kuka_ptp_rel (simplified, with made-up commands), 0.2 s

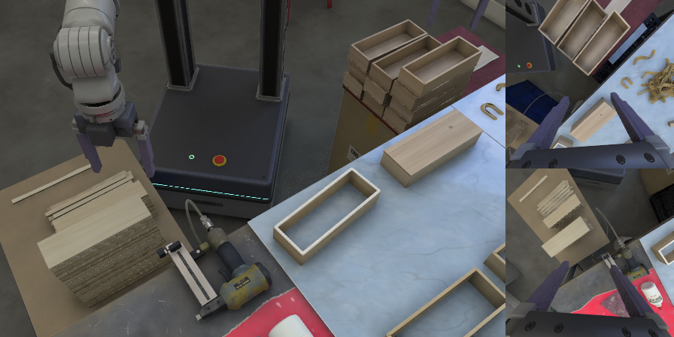R joints -16 147 183 0 -89 13, 757 34 463, 2 0 -100, -5 100 0, 80. L joints 65 48 37 1 -89 -64, 259 611 462, 2 0 -100, -2 100 0, 80. Torso joints 682. Camera 1214 327 1113, -60 -10 -80, -16 99 0

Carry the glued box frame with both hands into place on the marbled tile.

R: PTP_REL {A1 -0.90, A2 -2.3, A3 -2.4, A4 -0.10, A5 3.14, A6 -5.38}
L: PTP_REL {A1 -2.78, A2 -6.3, A3 -6.2, A4 2.29, A5 1.42, A6 4.43}
